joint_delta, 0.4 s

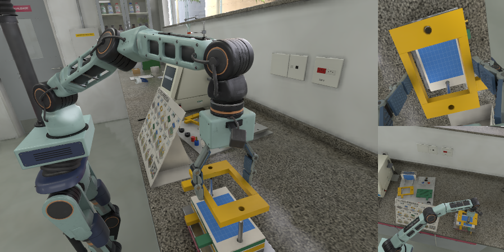R joints 39 62 -37 42 32 84 27, 446 -524 173, -2 2 -100, -100 -1 2, 109. Torso joints 450. Base. Camera 268 -865 498, 27 87 -41, 95 -32 -7

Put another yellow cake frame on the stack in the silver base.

R482536486555532428476490 T501 B500500500
